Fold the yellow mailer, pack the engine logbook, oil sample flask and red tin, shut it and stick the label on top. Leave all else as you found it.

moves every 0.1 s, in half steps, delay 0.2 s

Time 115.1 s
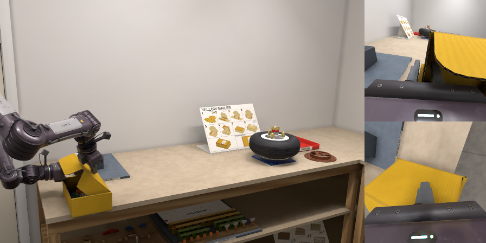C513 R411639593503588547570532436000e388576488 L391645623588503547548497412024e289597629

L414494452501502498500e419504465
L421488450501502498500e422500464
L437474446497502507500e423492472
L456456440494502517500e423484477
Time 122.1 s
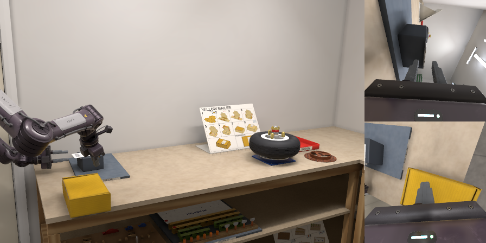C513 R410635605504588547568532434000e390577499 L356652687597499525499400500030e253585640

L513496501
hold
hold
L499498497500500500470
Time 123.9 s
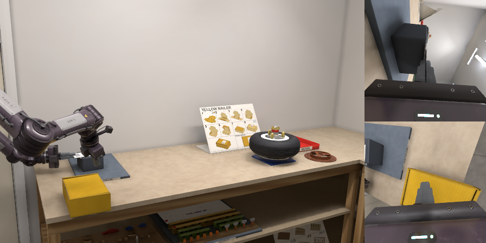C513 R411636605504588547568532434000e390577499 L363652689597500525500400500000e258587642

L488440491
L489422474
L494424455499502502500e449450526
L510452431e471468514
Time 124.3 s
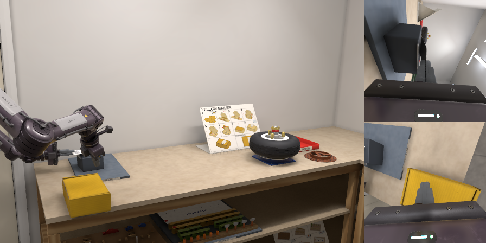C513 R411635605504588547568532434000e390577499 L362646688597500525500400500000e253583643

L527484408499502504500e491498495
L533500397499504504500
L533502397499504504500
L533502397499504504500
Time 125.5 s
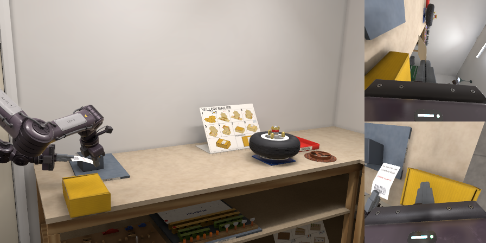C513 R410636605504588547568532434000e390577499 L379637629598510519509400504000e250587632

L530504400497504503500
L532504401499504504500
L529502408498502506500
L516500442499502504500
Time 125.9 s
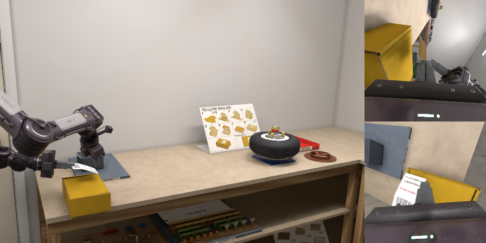C513 R411635605504588547568532434000e390577499 L386638607598514517513401506000e256593620

hold
hold
hold
hold
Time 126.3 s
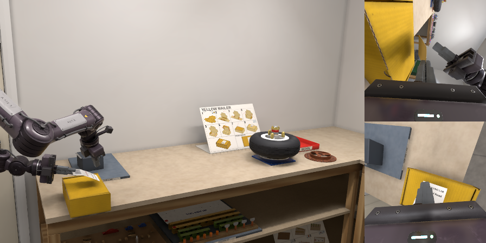C513 R411635605504588547568532434000e390577499 L391639594597516516515401506000e260596612

hold
L499500502
hold
hold
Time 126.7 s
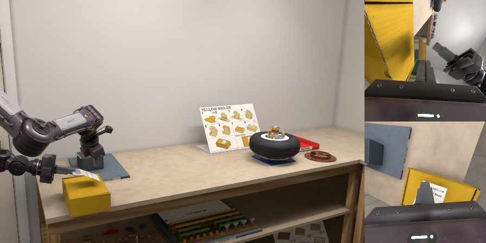C513 R411635605504588547568532434000e390577499 L391638594597516515515401507000e260596613

hold
R493522497 L496534500
R490548494 L494564500e525510490
R488554491 L491560496
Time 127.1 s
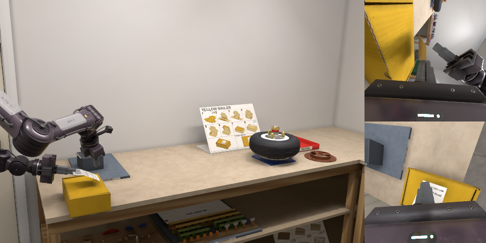C513 R411636605504588547568532434000e390577499 L391639595598516515515401507000e260596613

R492546493 L487542495
R493538495 L491522496
R494532498
R496530500
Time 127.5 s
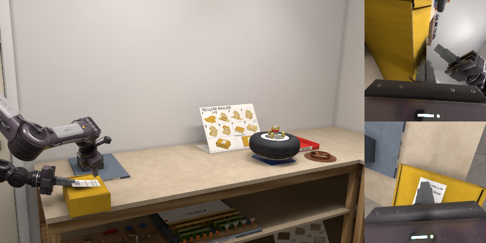C513 R409647603504588547568532434000e387579498 L389652594598516515515401507000e264598610

R496530500
R496516499
R498506499
hold
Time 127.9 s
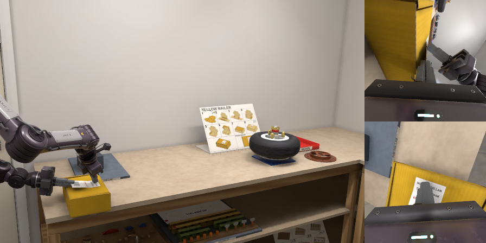C513 R408653603504588547568532434000e385581498 L389652594598516515515401507000e264598610

R498506499498500499500
hold
hold
hold
hold
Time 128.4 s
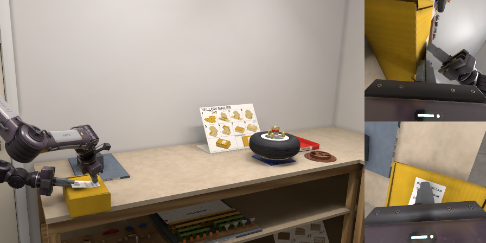C513 R408653603505588547568531434000e385581499 L389652594597516516515401507000e264598610

L498494499500500500513
L496488499
L494490498
L484496496
L451498494
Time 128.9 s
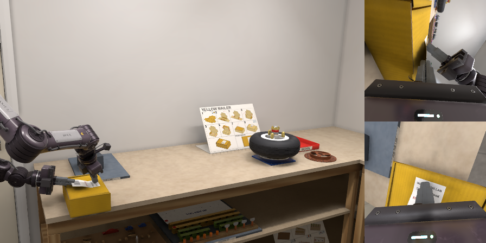C513 R408653603504588547568532434000e385581499 L389650594597516516515401507005e264597610

L424496497500500500540
L427484523500500500540
R499504497 L438480555500500500540e450470552
R504494495 L446478574501500503529e452466563
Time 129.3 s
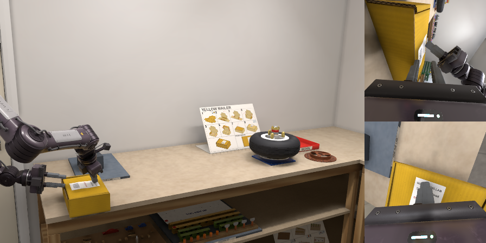C513 R408653604504588547568532434000e385581499 L379648593598515515514401507033e257595611

R491482495 L461464579e457464563
R463482484 L464462578e462460560
R440494473 L460460575e466456560
R455512476 L461460573e470452557
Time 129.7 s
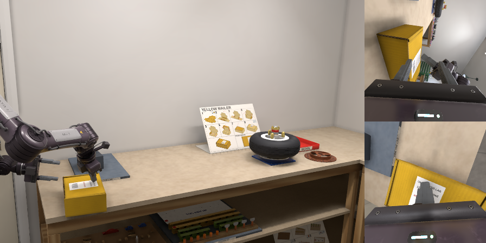C513 R406651603505588546568531434000e385581498 L368642609597516515516401507067e246588624

R483522489 L463462574e474450556
R498518499 L466464577e478446556
R499504502 L470466572e482448551
R498492499 L482478542
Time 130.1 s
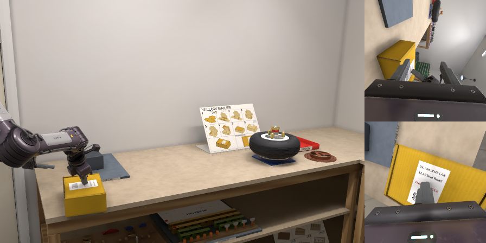C513 R399653599505588547568531434000e382582492 L360634626598516515515401506069e238576637

R489480496 L493492512
R463482484
R441496471
R455512476
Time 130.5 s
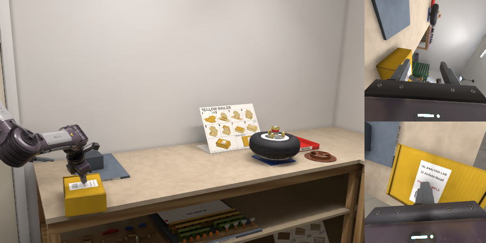C513 R397651599505589546568531434000e382582491 L357630634598516515515401507069e236569644

R482522491
R498518499
hold
hold
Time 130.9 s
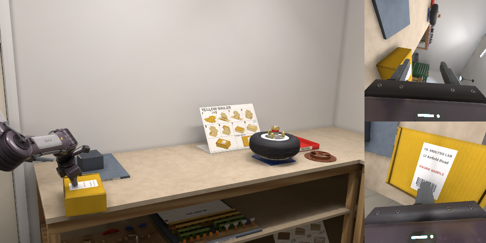C513 R389654595505588546568531434000e379583486 L356630633598516515515401506069e236569644

hold
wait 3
L501500498
hold
hold
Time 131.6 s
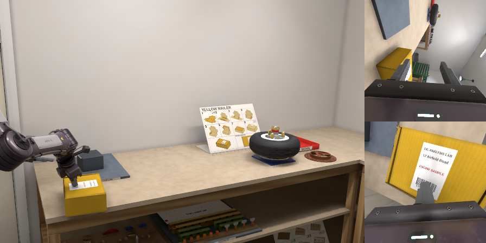C513 R389654595505589546568531434000e379583486 L356630634598516515515401506069e236569644

hold
R506472483e511486483
R512442464500500500540e516472465
R519442441502500501540e510464446
R522460421502500501540
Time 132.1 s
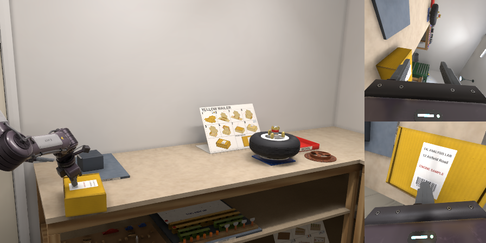C513 R390652593505589546568531434000e380582485 L357630634598516515515401507069e236569644

R524470411500500500540
R526470411500500500540 L497498497
R527470414500500500540
R526472416500500500534
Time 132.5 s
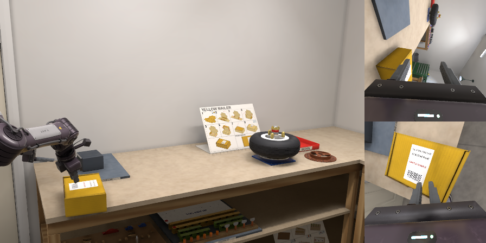C513 R395642578505588547568532434022e380573471 L357630634598516515515401506069e236569644

R526470416
R525470413
R525470413
R522472421
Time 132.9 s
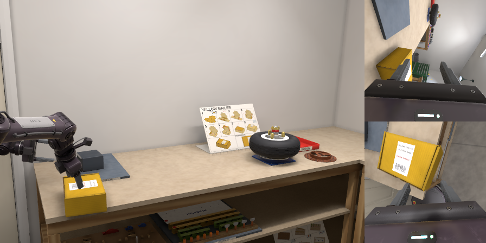C513 R401635559505588547568532433070e378559455 L357630634598516515515401506069e236569644

R514484452
R503494486
hold
hold
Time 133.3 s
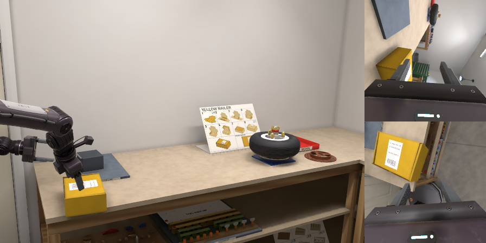C513 R406630543505588547568532434070e375543446 L356630633598516515515401506069e236569644

hold
hold
R496500499
R496500500
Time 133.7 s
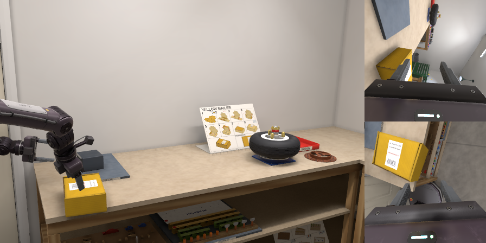C513 R406630543505588547568532434070e375543446 L357630634597516515515401506069e236569644

hold
hold
hold
hold
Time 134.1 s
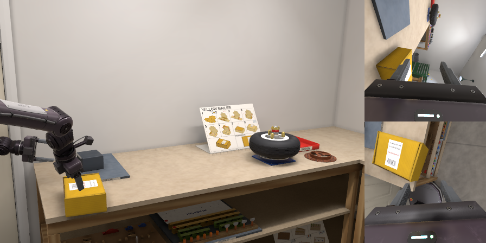C513 R406630543505588547568532434070e375544446 L357630633598516515515401506069e236569644

hold
hold
hold
hold
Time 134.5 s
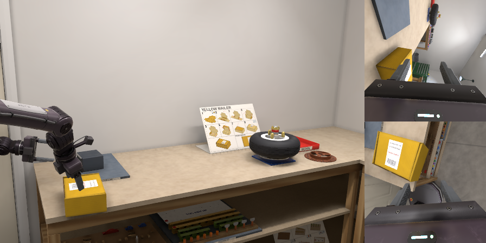C513 R406630543505588547568532434070e375544446 L357630633598516515515401506069e236569644

hold
hold
hold
hold
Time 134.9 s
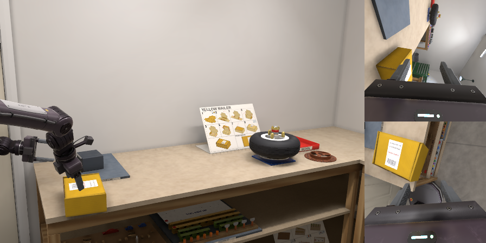C513 R406630543505588547568532434070e375544446 L357630633598516515515401506069e236569644

done
